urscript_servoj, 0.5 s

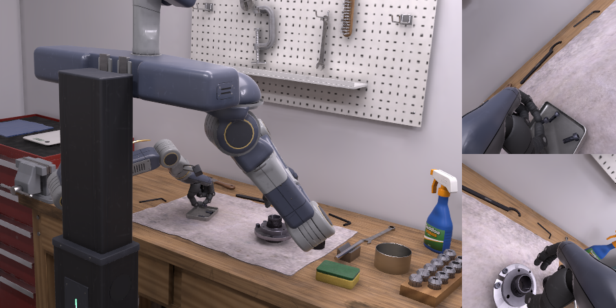R joints 37 41 -77 118 10 -105 60, 439 -113 120, 0 0 -100, 98 -19 0, 48, tips 15 15 125, 24 79 126, 6 78 125, -10 40 66, -22 39 59. L joints 84 26 -105 112 9 -62 24, 460 169 25, 12 -2 -99, -98 13 -12, 0, tips 18 -37 105, 20 -53 108, 6 -45 65, -10 -42 57, -22 -41 52. Torso joints 678. Base. Camera -932 -956 677, 78 57 -26, 60 -80 4
servoj([0.6406, 0.7114, -1.3393, 2.0642, 0.1712, -1.8261, 1.0495]) # right
rq_move(126) # right
set_thumb([0.015, 0.015, 0.125]) # right
set_index([0.024, 0.079, 0.126]) # right
set_middle([0.006, 0.078, 0.125]) # right
set_ring([-0.010, 0.040, 0.066]) # right
set_little([-0.022, 0.039, 0.059]) # right
servoj([1.4713, 0.4559, -1.8330, 1.9516, 0.1650, -1.0824, 0.4121]) # left
rq_move(255) # left
set_thumb([0.018, -0.037, 0.105]) # left
set_index([0.020, -0.053, 0.108]) # left
set_middle([0.006, -0.045, 0.065]) # left
set_ring([-0.010, -0.042, 0.057]) # left
set_little([-0.022, -0.041, 0.052]) # left
set_torso([0.678])
set_base([0.000, 0.000, 0.0000])

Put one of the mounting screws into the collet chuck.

set_ring([-0.010, 0.040, 0.065]) # right
set_little([-0.021, 0.040, 0.059]) # right
servoj([1.4213, 0.4597, -1.7630, 1.9888, 0.1875, -1.1434, 0.4014]) # left
rq_move(254) # left
set_thumb([0.018, -0.040, 0.104]) # left
set_index([0.020, -0.049, 0.106]) # left
set_ring([-0.011, -0.042, 0.057]) # left
set_little([-0.021, -0.040, 0.053]) # left
set_base([0.000, 0.000, 0.0002])
